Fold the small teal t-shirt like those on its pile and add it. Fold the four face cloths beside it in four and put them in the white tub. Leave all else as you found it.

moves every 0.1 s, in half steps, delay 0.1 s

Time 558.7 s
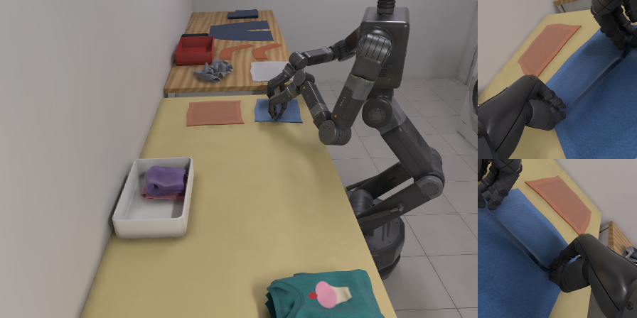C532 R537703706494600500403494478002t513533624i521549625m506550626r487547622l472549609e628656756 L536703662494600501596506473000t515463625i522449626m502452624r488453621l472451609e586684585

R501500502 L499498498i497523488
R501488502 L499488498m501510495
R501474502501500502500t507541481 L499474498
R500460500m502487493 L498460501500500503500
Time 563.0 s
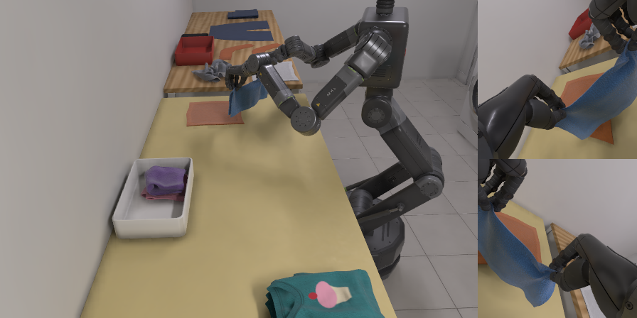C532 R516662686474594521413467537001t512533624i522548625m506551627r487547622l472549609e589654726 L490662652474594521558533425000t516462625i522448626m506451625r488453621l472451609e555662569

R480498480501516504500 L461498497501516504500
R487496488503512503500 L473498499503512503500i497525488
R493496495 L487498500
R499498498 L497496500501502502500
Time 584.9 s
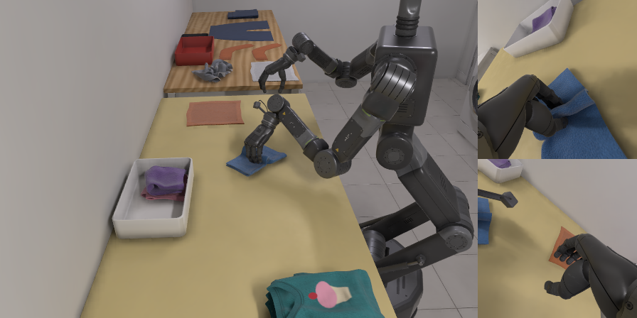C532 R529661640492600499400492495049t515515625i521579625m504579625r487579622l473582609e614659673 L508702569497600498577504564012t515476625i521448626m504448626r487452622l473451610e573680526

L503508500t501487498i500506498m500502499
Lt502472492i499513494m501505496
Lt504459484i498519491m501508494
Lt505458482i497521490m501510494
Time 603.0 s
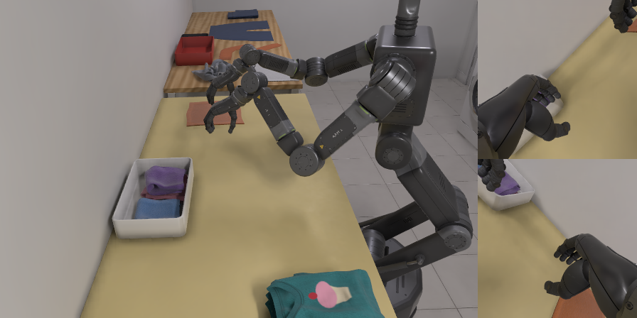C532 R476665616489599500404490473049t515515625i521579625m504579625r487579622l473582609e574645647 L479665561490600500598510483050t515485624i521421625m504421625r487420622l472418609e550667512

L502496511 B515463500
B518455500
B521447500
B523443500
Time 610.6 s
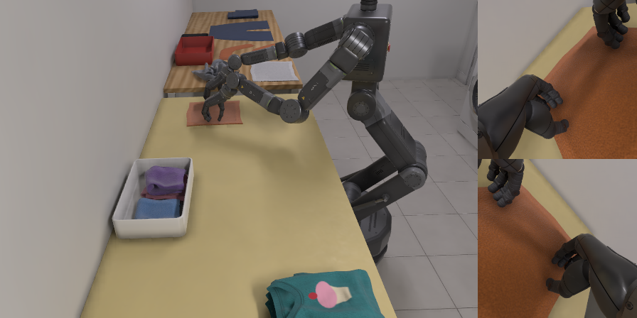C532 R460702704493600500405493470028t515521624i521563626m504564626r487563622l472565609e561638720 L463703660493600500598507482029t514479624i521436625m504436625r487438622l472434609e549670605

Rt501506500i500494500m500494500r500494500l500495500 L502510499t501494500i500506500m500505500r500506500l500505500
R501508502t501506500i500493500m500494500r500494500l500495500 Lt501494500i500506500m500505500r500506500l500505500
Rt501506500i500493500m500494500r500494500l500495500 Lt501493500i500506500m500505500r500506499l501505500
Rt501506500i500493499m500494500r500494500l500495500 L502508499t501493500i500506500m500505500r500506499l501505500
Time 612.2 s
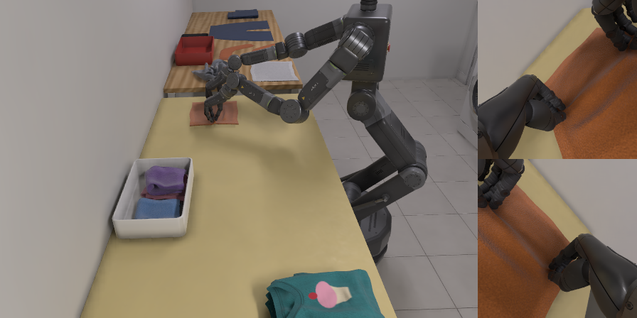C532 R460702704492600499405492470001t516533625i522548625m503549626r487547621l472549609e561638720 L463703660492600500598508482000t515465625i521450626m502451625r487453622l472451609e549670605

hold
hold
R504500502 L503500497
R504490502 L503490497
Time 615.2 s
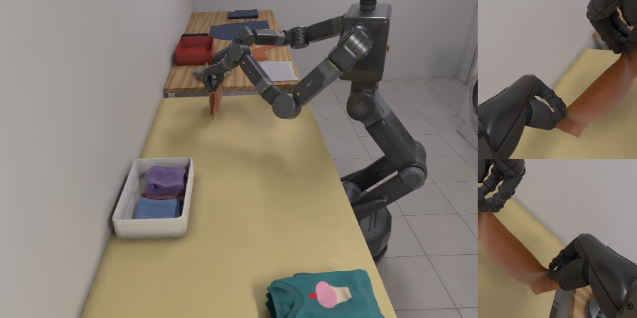C532 R468667704481598503403482487000t516535624i522549625m503548626r487547621l472549609e568636746 L464667661481598503592519465000t518463625i522448626m508450626r487453622l472451609e541663601

R549478495501526507500 L505478503502526509500
R549484495501524507500 L507482505502526509500
R546490495502526506500 L505490503502526509500
R544496494504526507500 L507496505502526506500
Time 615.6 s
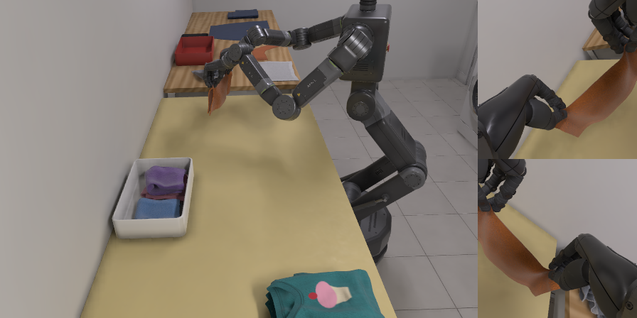C532 R477662703476597508403476505000t516535624i522549625m503548626r487547621l472549609e571639749 L464662662476597508583524449000t518463625i522448626m508450626r487453622l472451609e541663597

R542496491504526507500 L505498506502526506500
R542498491504526505500 L506498508504526507500
R539498490504526505500 L508498509505526506500
R541498489504526505500 L508498509504526505500
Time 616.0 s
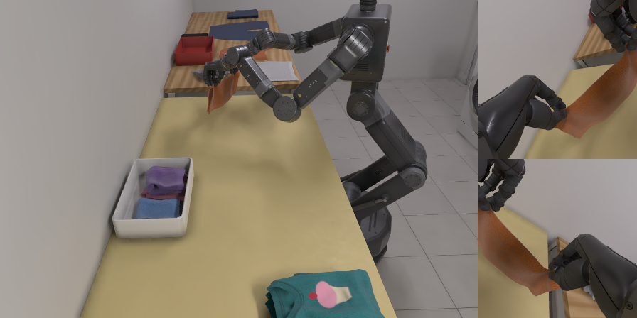C532 R485661702473595514407470522000t515535624i522549625m503548626r487547621l472549609e572643747 L465661663474595514571529436000t519463625i522448626m508450626r487453622l472451609e541662593

R539500487504526505500e492506475 L508496512504528505500t502462480
R539500487504526505500 L508496512504526505500
R535498489504524505500 L508498512504524505500
R532498488503522503500 L508500512504520505500
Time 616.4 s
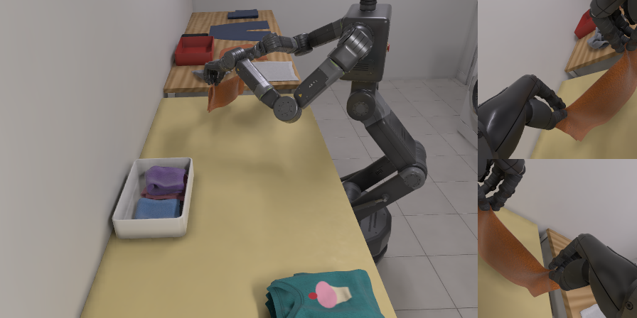C532 R494661700473594522414466539000t515535624i522549625m503548626r487547621l472549609e571645743 L466661666474594522555534424000t519463625i522448626m508450626r487453622l472451609e541661590

R525498492503518503500 L506498510501518504500
R519498494501512502500 L505496509503512503500
L504496505501508502500
R506498498502502499500
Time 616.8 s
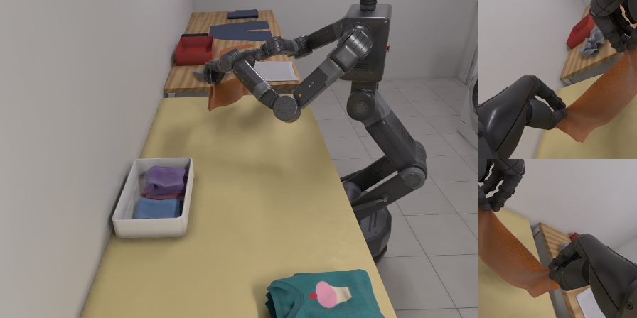C532 R499661698474593527421463549000t515535624i522549625m503548626r487547621l472549609e570646738 L467661668474593527544536418000t519463625i522448626m508450626r487453622l472451609e541660590

R503498500
hold
hold
L503498503
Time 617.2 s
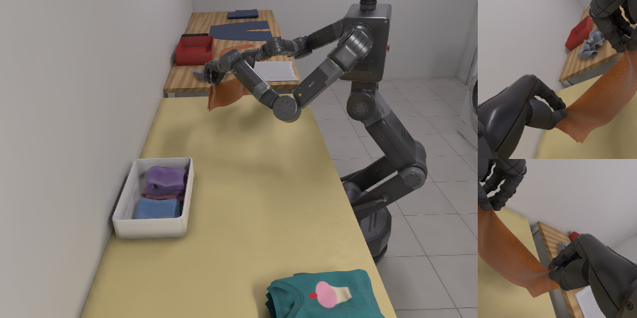C532 R499661697475593528421464549000t515535624i522549625m503548626r487547621l472549609e570646738 L467661668475593528543537418000t519463625i522448626m508450626r487453622l472451609e540660589

hold
R503500503 L504500505
hold
hold
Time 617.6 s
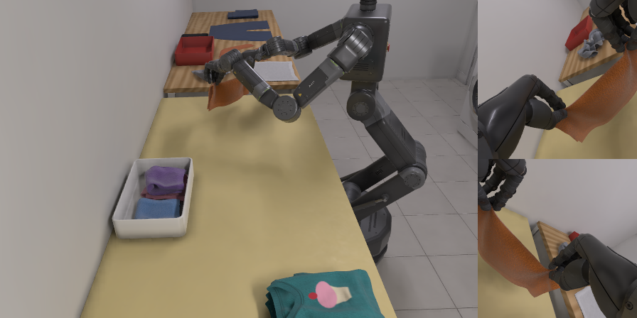C532 R499661698475593528421464549000t515535624i522549625m503548626r487547621l472549609e570646738 L467661668475593528543537418000t519463625i522448626m508450626r487453622l472451609e540660590

hold
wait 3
B499503500
B496510500
B492520500
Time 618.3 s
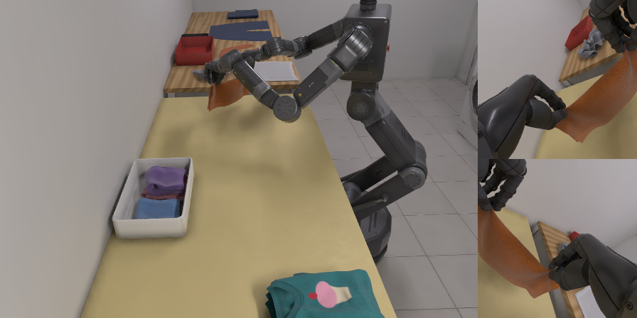C532 R499662698475593528421464549000t515535624i522549625m503548626r487547621l472549609e570646737 L467662668475593528543537418000t519463625i522448626m508450626r487453622l472451609e541661589

B488529500
B485538500
B482545500
B479551499
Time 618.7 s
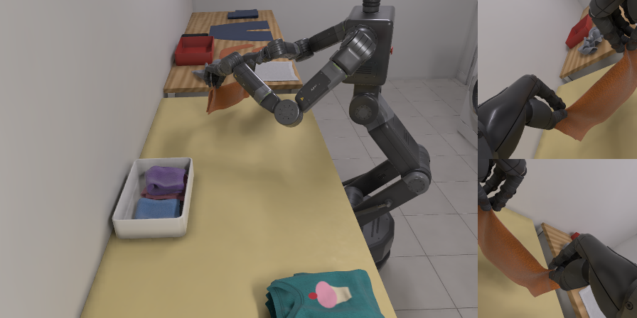C532 R500662685475593528421464549000t515535624i522549625m503548626r487547621l472549609e571646725 L468662656475593528543536417000t519463625i522448626m508450626r487453622l472451609e541661577

B477556499
B476559499
B475562500
B475562500
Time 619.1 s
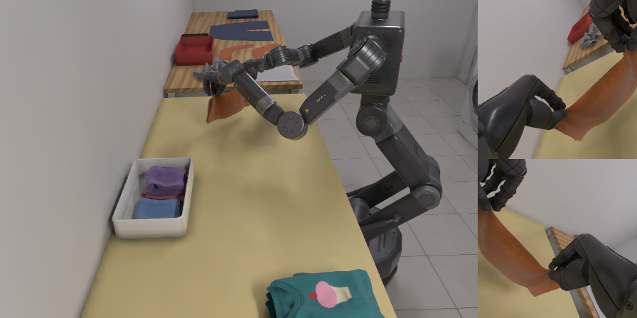C532 R501661664475593528421464549000t515535624i522549625m503548626r487547621l472549609e572646700 L469662635475593528543537417000t519463625i522448626m508450626r487453622l472451609e543661552

B475562500
B476559500
B478555500
B480549499
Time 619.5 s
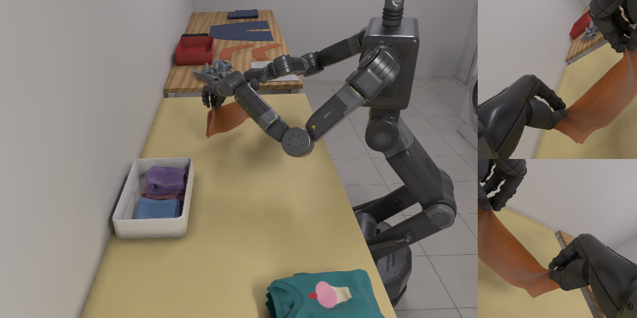C532 R503661631475593528421464549000t515535624i522549625m503548626r487547621l472549609e574646672 L471662602475593528543537418000t519463625i522448626m508450626r487453622l472451609e544661523

B483543499
B485536500
B489527500
B493518500
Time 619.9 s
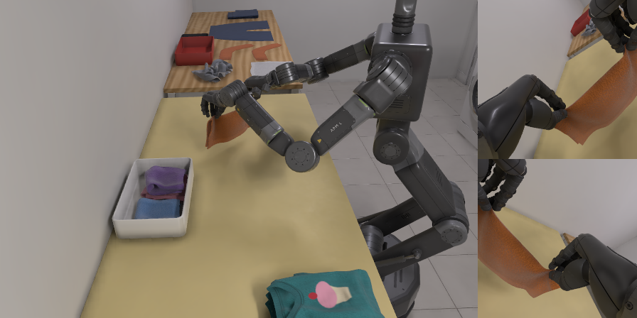C532 R504661611475593528421464550000t515535624i522549625m503548626r487547621l472549609e575646651 L472662582475593528543537417000t519463625i522448626m508450626r487453622l472451609e545661503

R502498506498500501500 B497509500
hold
hold
hold
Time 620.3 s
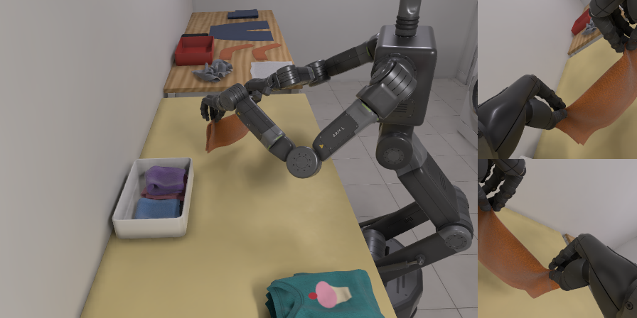C532 R504661606475593528421463550000t515535624i522549625m503548626r487547621l472549609e576646646 L472662577475593528543537417000t519463625i522448626m508450626r487453622l472451609e545661498

hold
hold
hold
hold
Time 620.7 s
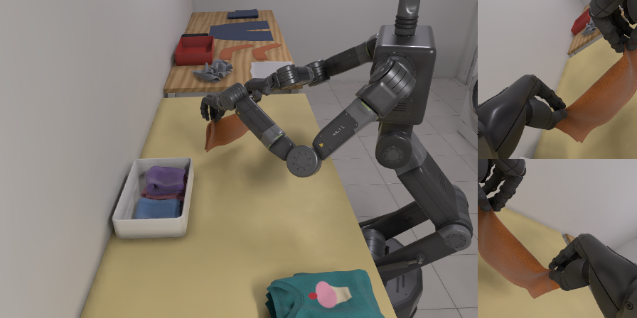C532 R504661606475593528421463550000t515535624i522549625m503548626r487547621l472549609e575646646 L472662577475593528543537417000t519463625i522448626m508450626r487453622l472451609e545661498

hold
hold
R503498500
hold
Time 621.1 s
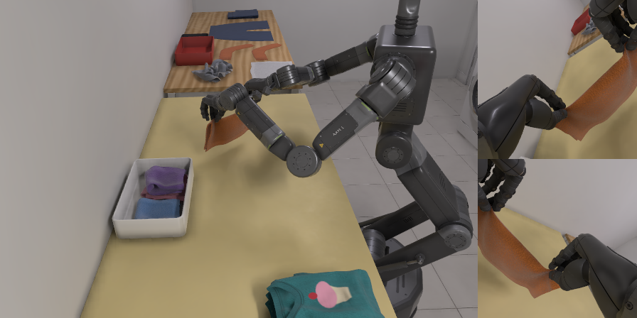C532 R504661606475593528421463550000t515535624i522549625m503548626r487547621l472549609e575646646 L472662577475593528543537417000t519463625i522448626m508450626r487453622l472451609e545661498

hold
hold
L503498500
hold
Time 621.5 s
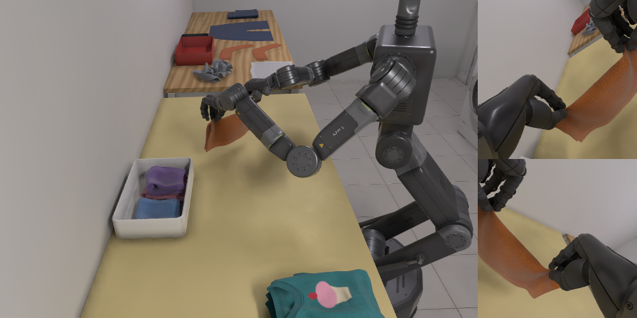C532 R504662606475593528421463550000t515535624i522549625m503548626r487547621l472549609e575646646 L472662577475593528543537417000t519463625i522448626m508450626r487453622l472451609e545661498

hold
hold
hold
hold
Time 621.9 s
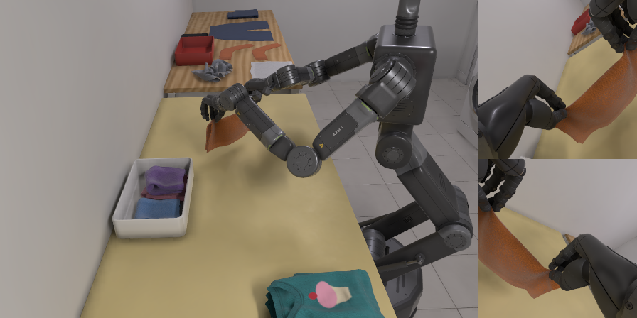C532 R504662606475593528421463550000t515535624i522549625m503548626r487547621l472549609e575646646 L472662577475593528543537417000t519463625i522448626m508450626r487453622l472451609e545661498

hold
hold
hold
hold
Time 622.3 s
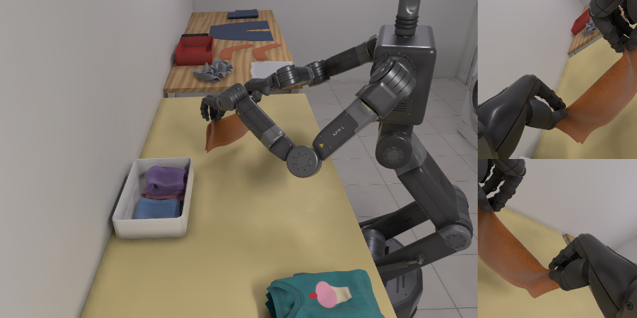C532 R504662606475593528421463550000t515535624i522549625m503548626r487547621l472549609e575646646 L472662577475593528543537417000t519463625i522448626m508450626r487453622l472451609e545661498

hold
hold
hold
hold
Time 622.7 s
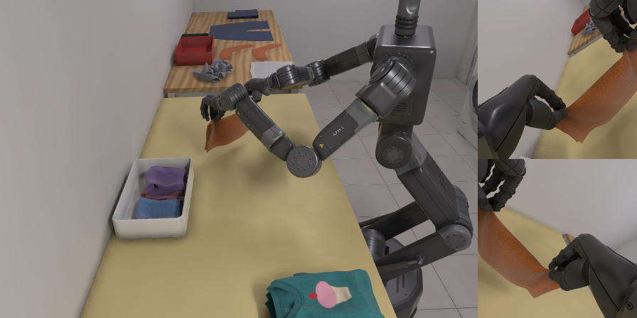C532 R504662606475593528421463550000t515535624i522549625m503548626r487547621l472549609e575646646 L472662577475593528543537417000t519463625i522448626m508450626r487453622l472451609e545661498

hold
hold
hold
hold
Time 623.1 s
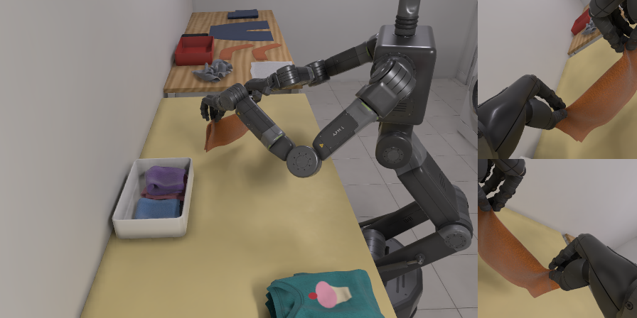C532 R504662606475593528421463550000t515535624i522549625m503548626r487547621l472549609e575646646 L472662577475593528543537417000t519463625i522448626m508450626r487453622l472451609e545661498

hold
hold
hold
hold
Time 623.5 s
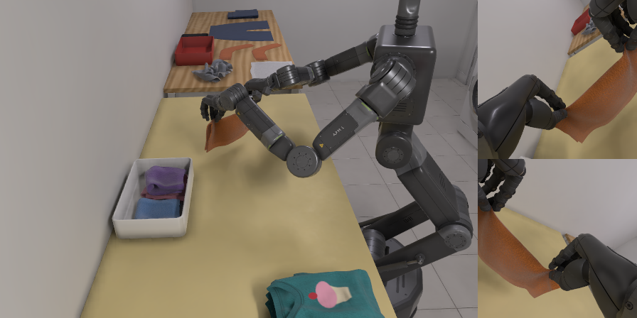C532 R504662606475593528421463550000t515535624i522549625m503548626r487547621l472549609e575646646 L472662577475593528543537417000t519463625i522448626m508450626r487453622l472451609e545661498

hold
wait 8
R503506500504500505500 L503506500504500505500
R504516499511500509500 L504514499511498509500
R507526496516498515500 L508524494516498515500
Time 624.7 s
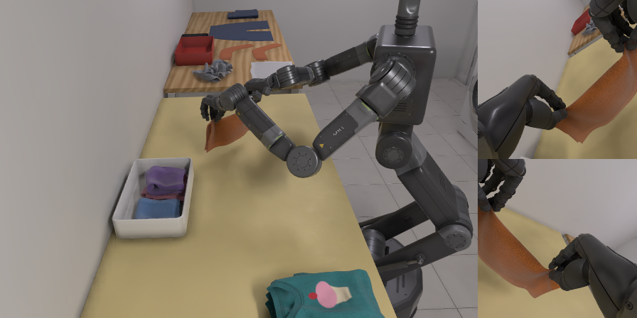C532 R504662606474592529422462549000t515535624i522549625m503548626r487547621l472549609e575647646 L472662577474592529542538418000t519463625i522448626m508450626r487453622l472451609e546661498

R509530492518498518500 L511530491520498520500
R514534488521500522500 L514534488521500522500
R517536483523500520500 L518536484523500520500
R523536478520500517500 L522536476520500517500
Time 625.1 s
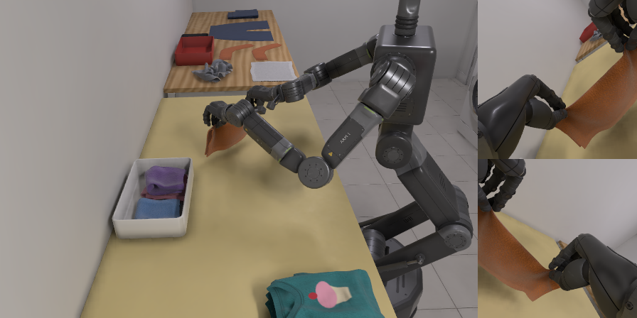C532 R504667605465586538426450544000t515535624i522549625m503548626r487547621l472549609e577650645 L473667576464585538539550423000t519463625i522447626m508450626r487453622l472451609e555669493

R529538472515500514500 L529538470516500515500
R538538462510500512500 L537536463512500511500
R546540455509500508500e520544459 L545540457509500508500
R546538453e535556454 L545538454
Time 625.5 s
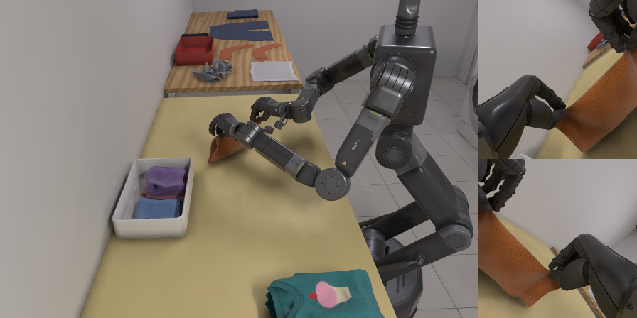C532 R510675599454575548433435537000t515536624i522550626m503548627r487547621l472549609e579655640 L478676570455575549532565431000t519462624i522447626m508450626r487453622l472451609e567674486

R545540454e545562451 L546540455
R542538456497500500500e551560451 L545536457497500500500
R543538458496500498500e552556453 L543538458495500497500
R541538459492500494500e543542458 L540538461491500492500
